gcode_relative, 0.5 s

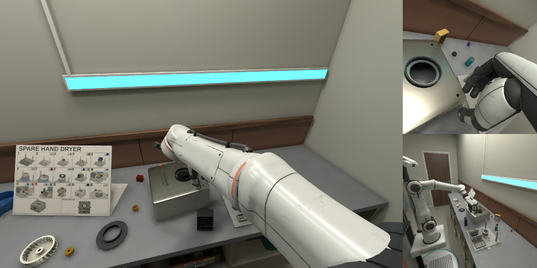R 527 8 163, 1 -2 -100, 67 -74 2, 33, tips 21 39 176, 33 94 178, 9 94 178, -14 57 94, -30 56 85. Base. Camera 29 135 649, 86 -21 -47, -24 -97 0

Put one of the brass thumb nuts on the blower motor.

G91 G1 X-16.8 Y115.6 Z0.3 A-0.7 B-0.5 C7.3 S33.4
